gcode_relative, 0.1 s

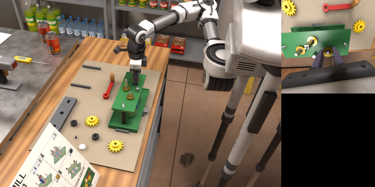R 574 -73 163, 0 0 -100, 17 -99 0, 31. Base. Camera 372 836 938, 14 -72 -68, -98 -22 3

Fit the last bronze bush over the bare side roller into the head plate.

G91 G1 X0.0 Y0.1 Z-2.6 A0.0 B0.0 C0.0 S0.7
